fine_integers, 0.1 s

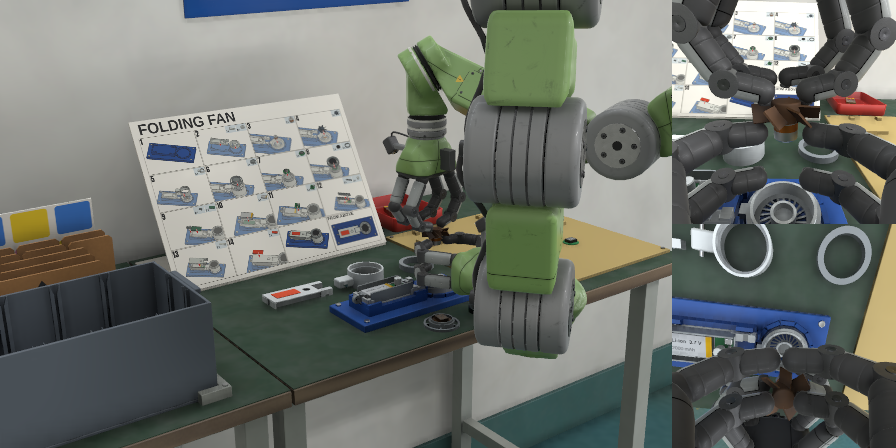R 462 -112 889, 0 0 -100, -6 -100 0, 1, tips 18 -9 128, 18 7 127, -18 14 130, -18 -15 130. L 448 -111 855, 98 -22 0, -22 -98 0, 22, tips 18 19 131, 18 -19 131, -18 -19 131, -18 19 130. Base. Camera -369 913 1327, 68 -67 -31, -71 -70 -3
46214,-11152,88923,31386,-1000,58,55,1843,-947,12797,1842,709,12678,-1842,1414,13005,-1842,-1518,13024,44804,-11081,85461,21032,-2293,21082,2214,1819,1947,13082,1842,-1867,13053,-1842,-1948,13075,-1842,1924,13050,0,0,0

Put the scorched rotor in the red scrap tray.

46187,-11124,88949,31382,-1001,62,6,1843,-962,12755,1842,701,12683,-1842,624,12618,-1842,-719,12633,44789,-11115,85500,21040,-2298,21062,2200,1821,1941,13082,1842,-1856,13060,-1842,-1973,13088,-1842,1949,13062,-4,13,-1
